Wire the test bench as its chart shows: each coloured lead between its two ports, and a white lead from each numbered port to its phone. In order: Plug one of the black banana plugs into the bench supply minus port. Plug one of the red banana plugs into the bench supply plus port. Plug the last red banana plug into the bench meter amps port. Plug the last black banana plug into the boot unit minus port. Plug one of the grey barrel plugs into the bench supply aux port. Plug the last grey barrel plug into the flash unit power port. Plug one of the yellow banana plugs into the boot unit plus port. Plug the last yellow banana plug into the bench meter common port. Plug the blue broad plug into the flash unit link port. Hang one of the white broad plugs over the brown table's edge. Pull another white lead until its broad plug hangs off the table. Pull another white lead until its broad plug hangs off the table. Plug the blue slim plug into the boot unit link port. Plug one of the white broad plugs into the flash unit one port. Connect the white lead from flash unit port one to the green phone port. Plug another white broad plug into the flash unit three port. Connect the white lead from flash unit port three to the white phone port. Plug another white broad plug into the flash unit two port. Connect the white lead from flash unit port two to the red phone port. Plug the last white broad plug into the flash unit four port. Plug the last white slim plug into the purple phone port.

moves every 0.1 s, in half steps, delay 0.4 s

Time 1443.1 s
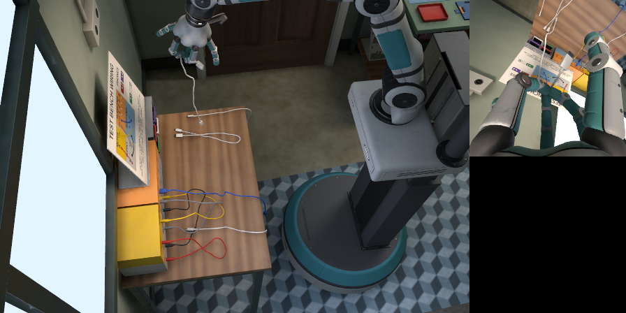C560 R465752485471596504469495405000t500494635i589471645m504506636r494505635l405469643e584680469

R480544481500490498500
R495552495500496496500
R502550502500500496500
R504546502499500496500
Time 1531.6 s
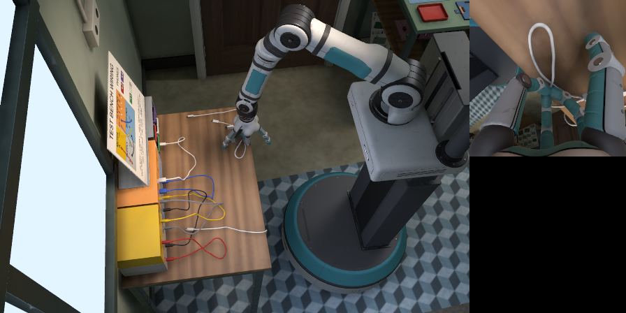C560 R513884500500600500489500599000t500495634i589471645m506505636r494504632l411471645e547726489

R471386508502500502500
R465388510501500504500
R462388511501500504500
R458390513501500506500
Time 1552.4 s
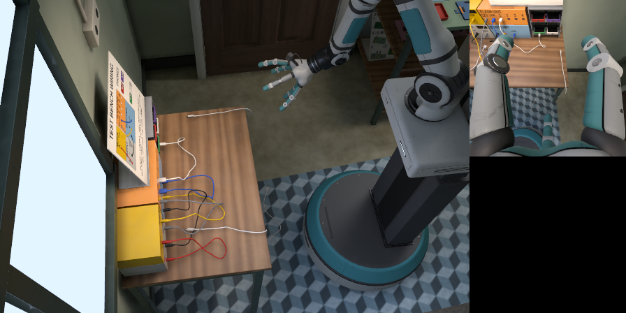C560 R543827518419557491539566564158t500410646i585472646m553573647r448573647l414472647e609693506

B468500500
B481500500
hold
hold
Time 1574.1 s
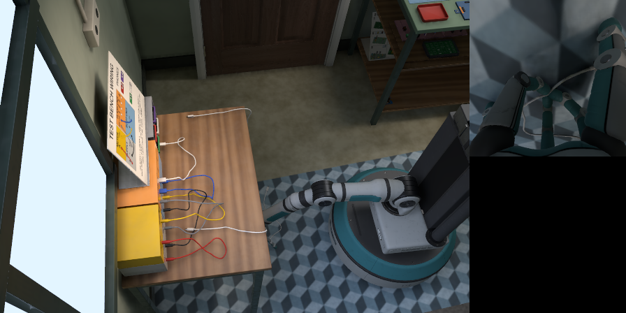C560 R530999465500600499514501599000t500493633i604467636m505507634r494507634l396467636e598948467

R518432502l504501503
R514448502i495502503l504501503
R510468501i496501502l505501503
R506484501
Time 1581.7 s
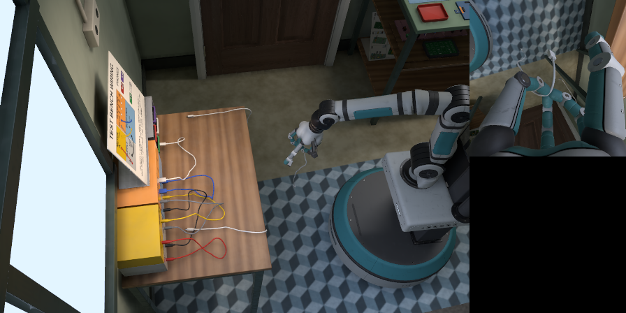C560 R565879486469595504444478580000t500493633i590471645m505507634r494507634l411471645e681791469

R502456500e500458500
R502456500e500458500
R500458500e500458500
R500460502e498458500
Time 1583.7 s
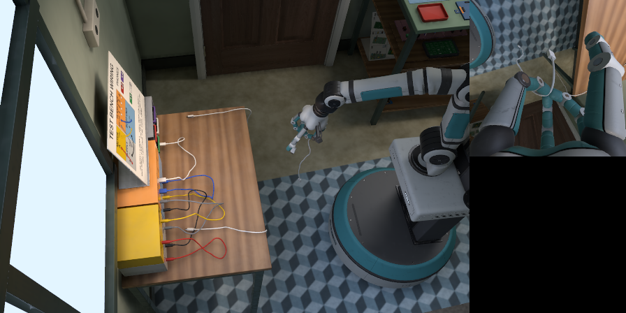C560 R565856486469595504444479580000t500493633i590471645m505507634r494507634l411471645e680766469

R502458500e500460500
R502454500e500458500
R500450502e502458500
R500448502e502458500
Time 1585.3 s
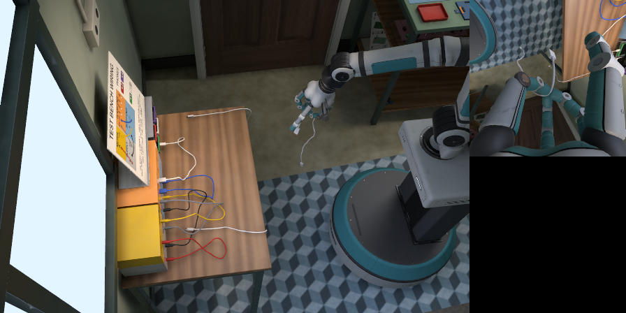C560 R565822486469595504444478580000t500493633i590471645m505507634r494507634l411471645e681735469

R502458500e500458500
R502456500e500458500
R502458502e500458500
R502456502e500458500
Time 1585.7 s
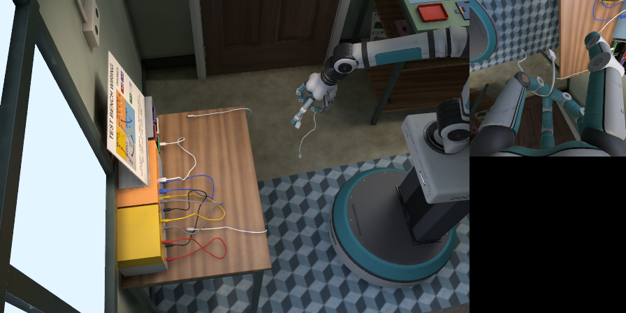C560 R565811486469595504444478580000t500493633i590471645m505507634r494507634l411471645e681723469

R502458502e500458500
R502456500e500458500
R502458500e500458500
R502456502e500458500
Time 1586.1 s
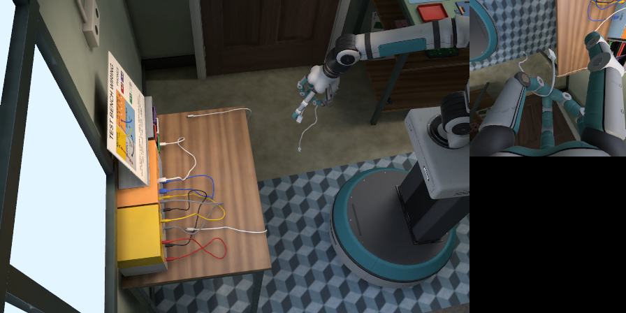C560 R565803486469595504444478580000t500493633i590471645m505507634r494507634l411471645e681716469

R502454502e500458500
R502456502e500458500
R502458500e498458500
R502456500e500458500
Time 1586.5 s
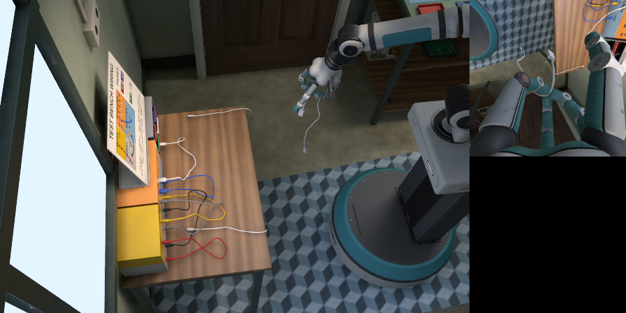C560 R565793486469595504444478580000t500493633i590471645m505507634r494507634l411471645e681705469

R502456502e500458500
R502456502e500458500
R502460502e498458500
R502458502e500458500
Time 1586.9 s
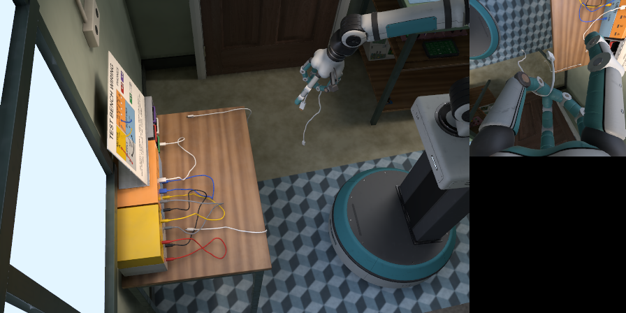C560 R565784486469595504444479580000t500493633i590471645m505507634r494507634l411471645e681695469

R502456502e500458500
R502456500e500458500
R502456500e500458500
R502458502e500458500
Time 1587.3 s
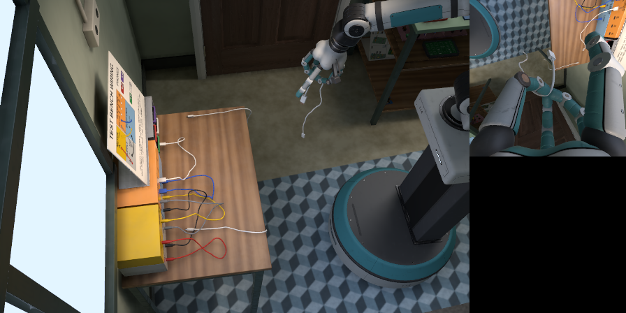C560 R565775486469595504444479580000t500493633i590471645m505507634r494507634l411471645e681686469

R502462502e498458500
R502470502e496460501
R502476502e498470500
R502482502e500482500
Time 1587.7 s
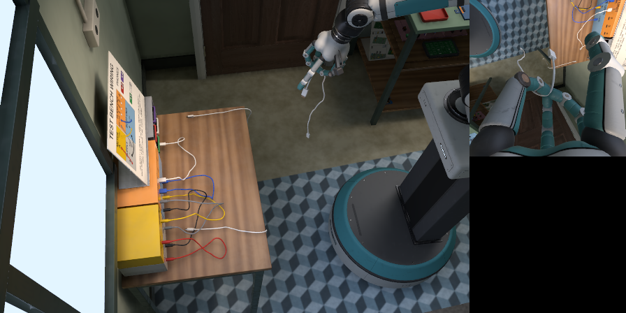C560 R565766486469595504444478580000t500493633i590471645m505507634r494507634l411471645e681679469

R502488500e500492500
hold
hold
hold
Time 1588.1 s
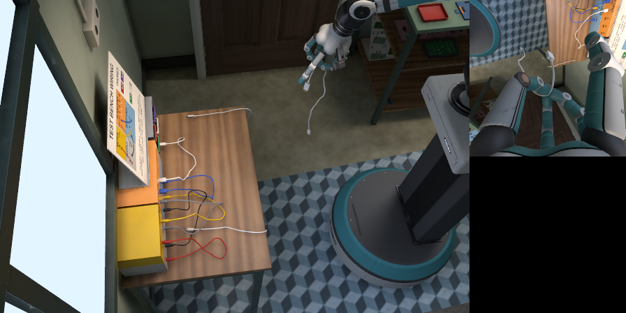C560 R565761486469595504444479580000t500493633i590471645m505507634r494507634l411471645e680670469

R502498502
hold
hold
hold
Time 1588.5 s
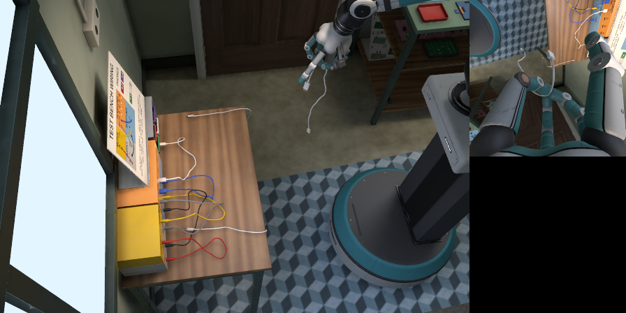C560 R565760486469595504444479580000t500493633i590471645m505507634r494507634l411471645e680670469

hold
hold
B501500500
B506500500
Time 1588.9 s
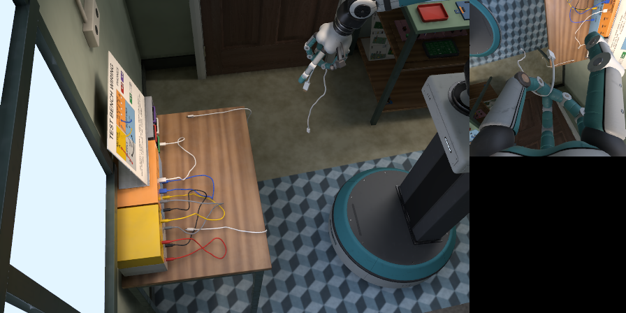C560 R565760486469595504444478580000t500493633i590471645m505507634r494507634l411471645e680670469

B515500500
B524500500
B532500500
B538500500
B544500500
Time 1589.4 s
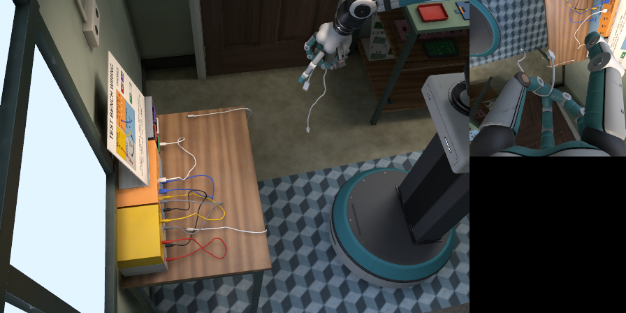C560 R564760486469595504444478580000t500493633i590471645m505507634r494507634l411471645e679670469

B548500500
B550500500
B551500500
B551500500
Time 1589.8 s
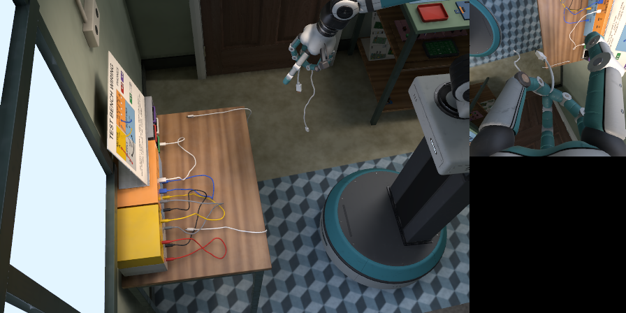C560 R551760484469595504444478580000t500493633i590471645m505507634r494507634l411471645e666670468

B548500500
B544500500
B539500500
B533500500
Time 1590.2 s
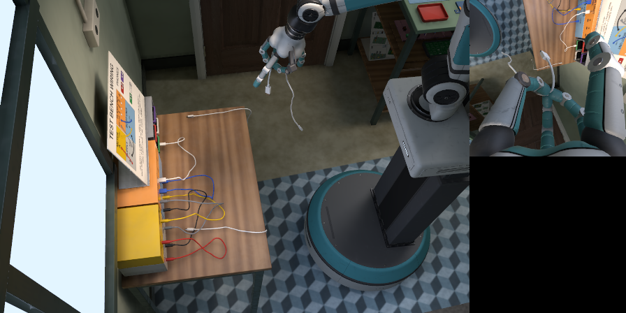C560 R529760482469595504444478580000t500493633i590471645m505507634r494507634l411471645e645670466

B525500500
B517500500
B508500500
hold
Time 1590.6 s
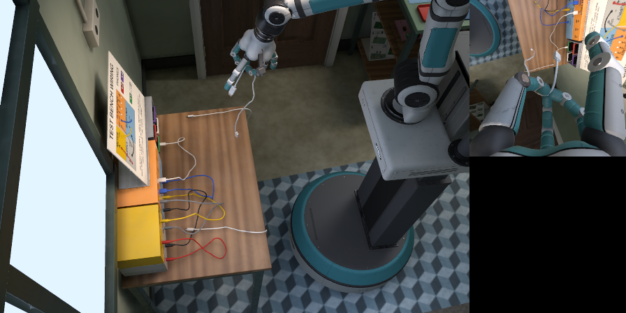C560 R508760480469595504444479580000t500493633i590471645m505507634r494507634l411471645e622670464

hold
hold
hold
hold
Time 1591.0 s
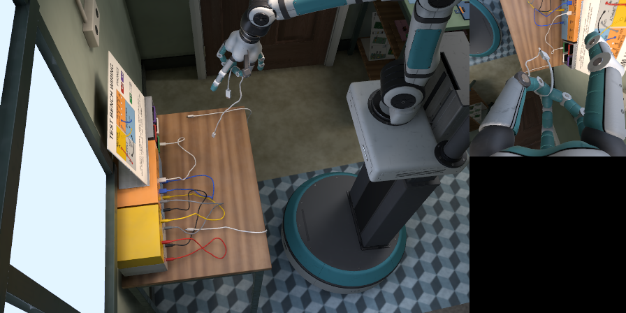C560 R502760480469595504444479580000t500493633i590471645m505507634r494507634l411471645e618670463

hold
hold
hold
hold
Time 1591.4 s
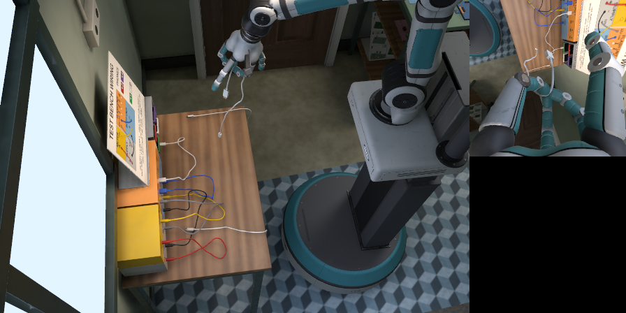C560 R502760480469595504444479580000t500493633i590471645m505507634r494507634l411471645e618670463

hold
hold
R493500507502490498500
R480500514508476497500
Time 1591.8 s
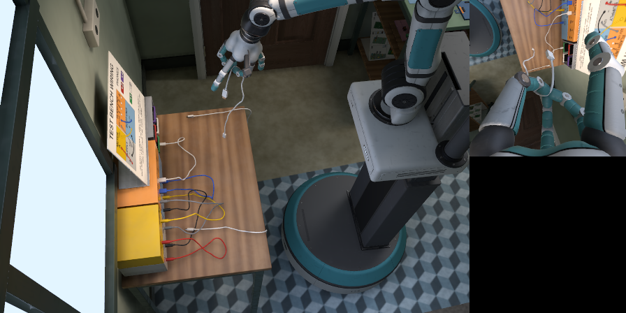C560 R502760480469595504444478580000t500493633i590471645m505507634r494507634l411471645e618670463

R461502525515456494500
R443504535519438492500
R433504540521426493500
R430504544523420493500
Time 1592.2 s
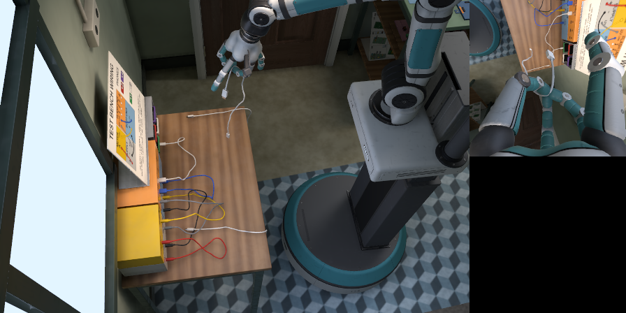C560 R501760480469595504442478578000t500493633i590471645m505507634r494507634l411471645e617670464

R430506546523420493500
R430508544521422493500
R435510540519430494500
R441514537517440494500
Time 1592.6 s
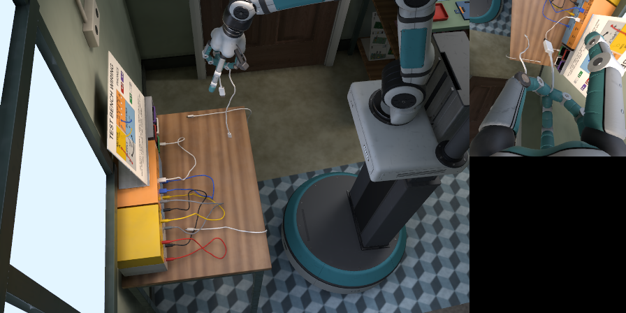C560 R488761488473596504410473536000t500493633i590471645m505507634r494507634l411471645e599674468

R450514532513448496500
R452514530511452495500
R454516529511456495500
R454520529510460497500
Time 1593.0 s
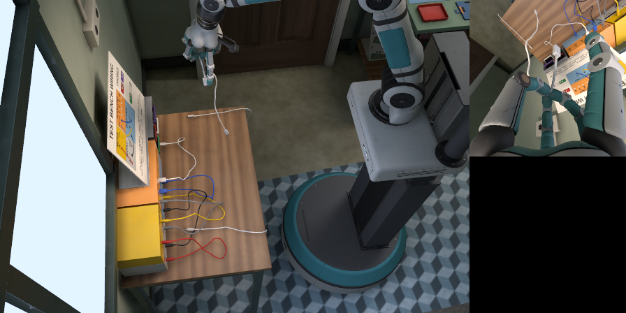C560 R474763496476597504404477485000t500493633i590471645m505507634r494507634l411471645e586679471

R454520529508462497500
R456520529508464497500
R456522527508464497500
R456522527508464499500
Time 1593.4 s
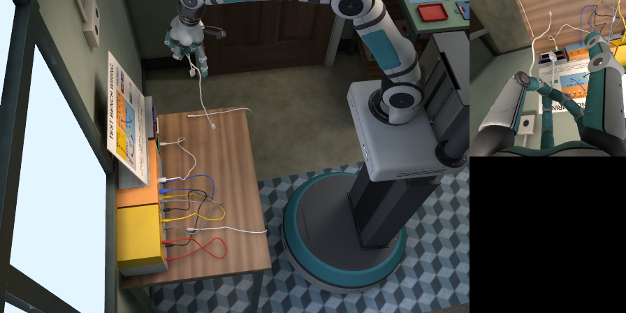C560 R461768503479598504418485445000t500493633i590471645m505507634r494507634l411471645e570689476

R456522527508464499500
R458520527508466499500
R467516520506474501500
R480510514504482502500
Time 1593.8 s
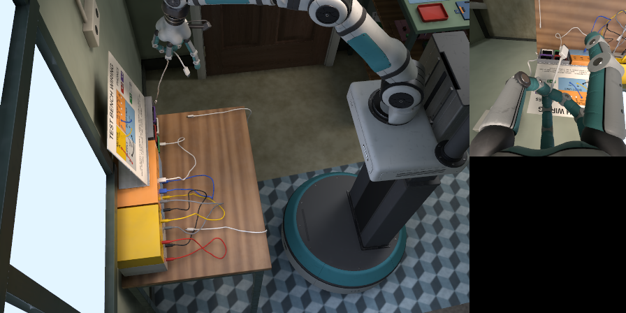C560 R451773509481598505436491424000t500493633i590471645m505507634r493507634l411471645e560700480

R493502505502490502500
hold
hold
hold
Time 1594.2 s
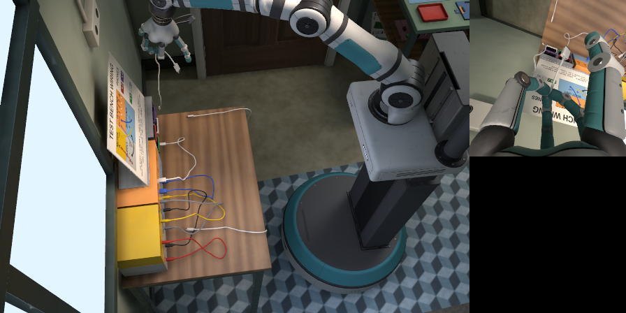C560 R443777514481598505453495412000t500493633i590471645m504507634r493507634l411471645e553710483

hold
hold
R504498500
hold
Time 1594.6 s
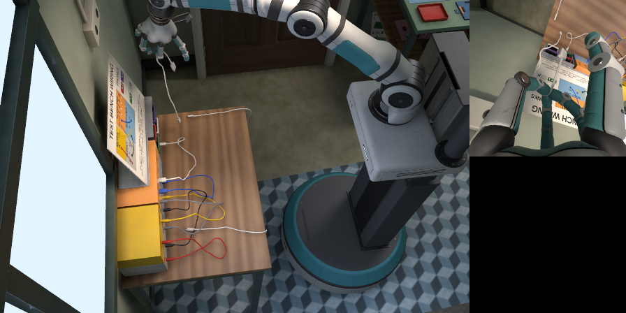C560 R441777514480598505457496410000t500493633i590471645m504507634r493507634l411471645e552711483

R506498501
hold
hold
R502496498
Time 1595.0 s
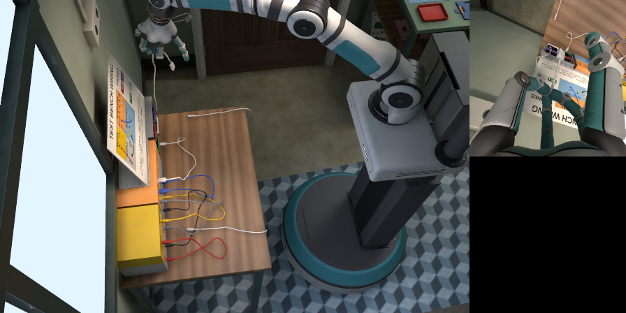C560 R441777514480598505457496410000t500493633i590471645m504507634r493507634l411471645e552711483

hold
hold
hold
hold
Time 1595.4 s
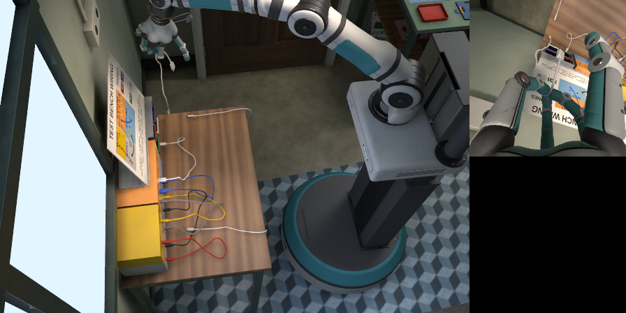C560 R442777515480598505457496410000t500493633i590471645m504507634r493507634l411471645e553710483

hold
hold
hold
hold
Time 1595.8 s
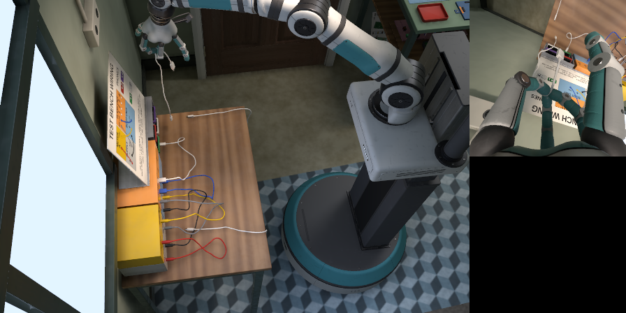C560 R442777514480598505457496410000t500493633i590471645m504507634r493507634l411471645e553711483

hold
hold
hold
hold
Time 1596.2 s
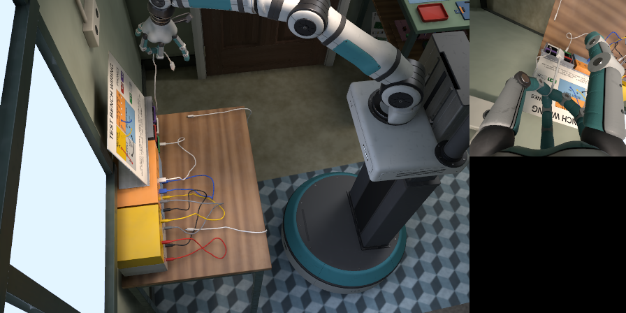C560 R442777514480598505457496410000t500493633i590471645m504507634r493507634l411471645e553711483

hold
hold
hold
hold
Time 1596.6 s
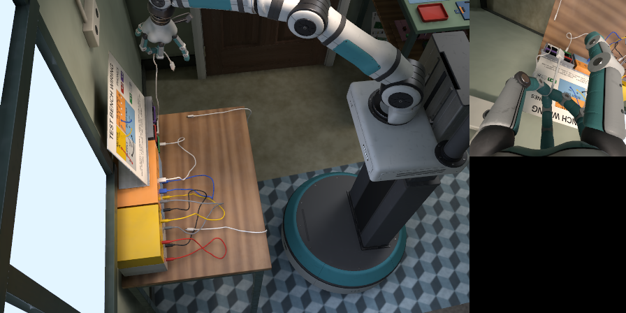C560 R442777514480598505457496410000t500493633i590471645m504507634r493507634l411471645e553711483

hold
hold
hold
hold
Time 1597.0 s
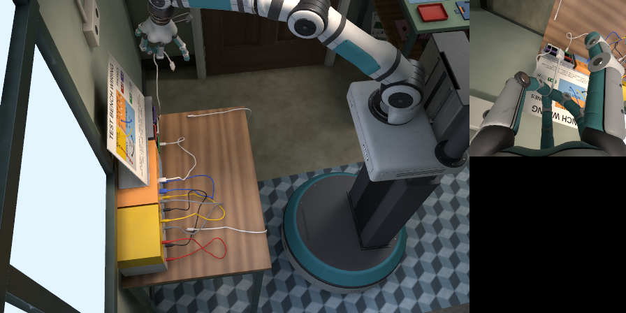C560 R442777514480598505457496410000t500493633i590471645m504507634r493507634l411471645e553711483

hold
hold
hold
hold
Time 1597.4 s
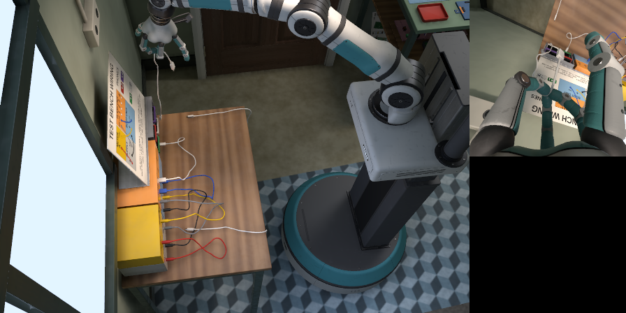C560 R442777514480598505457496410000t500493633i590471645m504507634r493507634l411471645e553711483

hold
hold
hold
hold
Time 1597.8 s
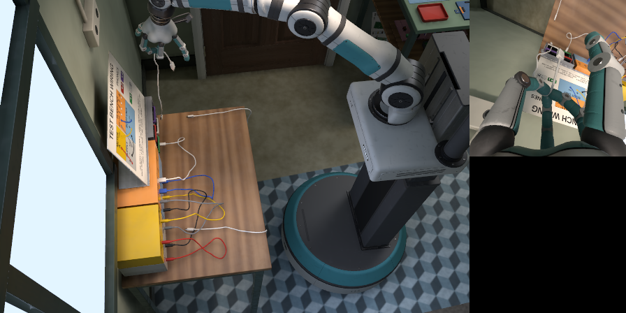C560 R442777514480598505457496410000t500493633i590471645m504507634r493507634l411471645e553711483

hold
hold
hold
hold
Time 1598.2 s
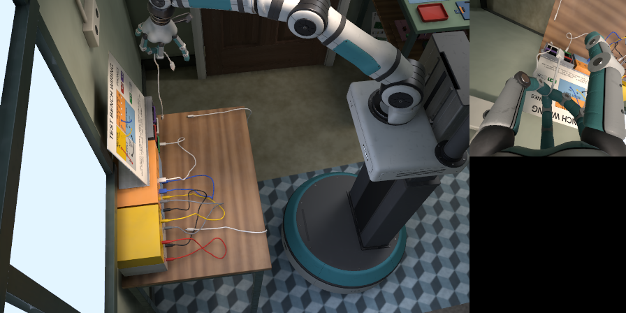C560 R442777514480598505457496410000t500493633i590471645m504507634r493507634l411471645e553711483

hold
hold
hold
hold
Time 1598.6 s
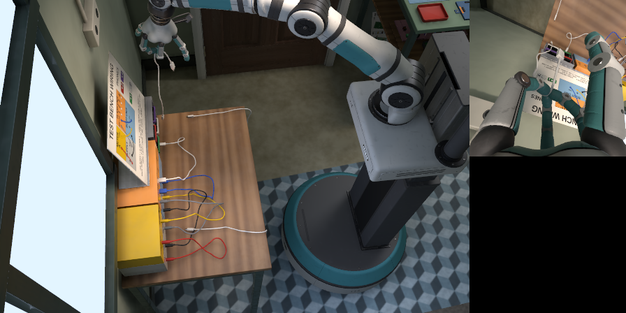C560 R442777514480598505457496410000t500493633i590471645m504507634r493507634l411471645e553711483

R502512500500500498500
R502526500500500496500
R502538500499500496500
R502542498499500496500
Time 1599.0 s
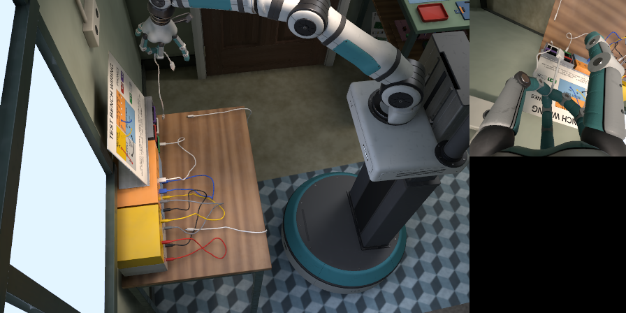C560 R442777514480598505457496410000t500493633i590471645m504507634r493507634l411471645e553711483

R504546499
R506546497500498496500
R511552491500496496500
R516564484499494494500
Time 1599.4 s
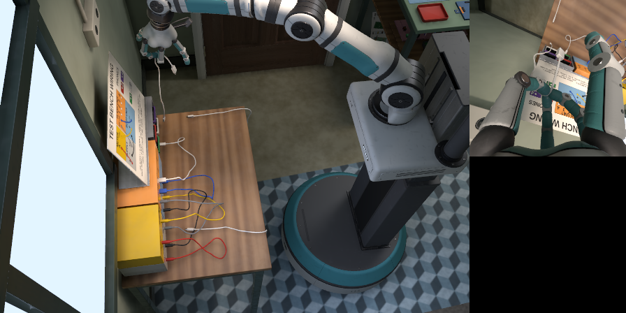C560 R442784514483598504457496410000t500493633i590471645m504507634r493507634l411471645e551713484

R521574478499492494500
R528582473499490496500
R534582468500490496500
R543578465501492494500
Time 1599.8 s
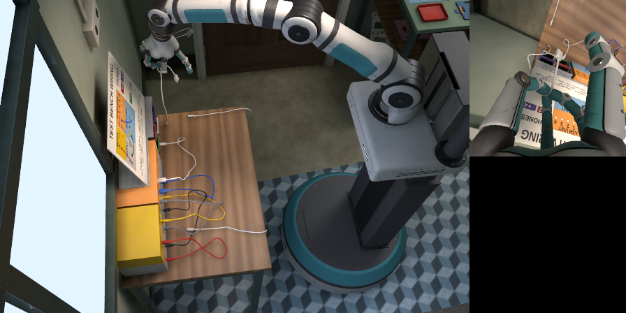C560 R443798513487599504460498408000t500493633i590471645m504507634r493507634l411471645e549717483

R549576460499494494500
R558574459497496494500
R564570456499498494500
R568566454499500494500
